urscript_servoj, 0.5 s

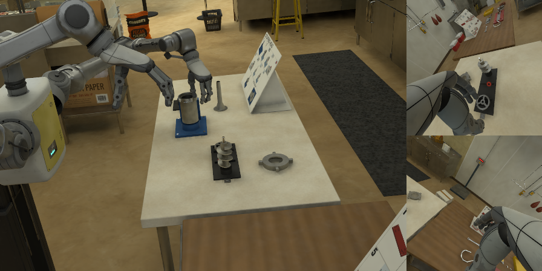R joints 1 134 28 98 123 -71 27, 523 -426 1390, 0 0 -100, 100 0 0, 104, tips 9 -10 133, 25 112 135, 7 113 135, -11 113 131. L joints 68 74 -48 109 99 -72 1, 627 281 1097, -10 6 -99, -63 77 11, 43, tips 14 -22 134, 25 -81 135, 7 -81 135, -11 -44 71. Torso joints 709. Base. Camera 694 -1438 1794, -3 89 -45, 100 -1 -10
servoj([0.0122, 2.3361, 0.4884, 1.7168, 2.1462, -1.2354, 0.4725]) # right
rq_move(0) # right
set_thumb([0.009, -0.010, 0.133]) # right
set_index([0.025, 0.112, 0.135]) # right
set_middle([0.007, 0.113, 0.135]) # right
set_ring([-0.011, 0.113, 0.131]) # right
servoj([1.1822, 1.2954, -0.8321, 1.9054, 1.7354, -1.2537, 0.0137]) # left
rq_move(150) # left
set_thumb([0.014, -0.022, 0.134]) # left
set_index([0.025, -0.081, 0.135]) # left
set_middle([0.007, -0.081, 0.135]) # left
set_ring([-0.011, -0.044, 0.071]) # left
set_torso([0.709])
set_base([0.000, 0.000, 0.0000])

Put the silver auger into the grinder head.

servoj([1.2656, 1.1241, -0.9442, 1.9948, 1.3451, -1.2640, 0.6431]) # left
rq_move(163) # left
set_thumb([0.014, -0.023, 0.134]) # left
set_index([0.026, -0.078, 0.135]) # left
set_middle([0.007, -0.079, 0.135]) # left
set_ring([-0.011, -0.044, 0.072]) # left
